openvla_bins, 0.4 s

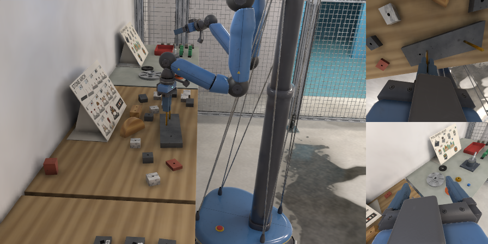R -7 -546 2141, -73 6 68, 64 -31 71, 94. L -74 -62 1631, -4 90 43, 42 -38 83, 7. Base. Camera 796, 3 -90 -43

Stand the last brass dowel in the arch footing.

128 128 128 128 128 128 255 145 144 107 127 132 130 0 128 128 128
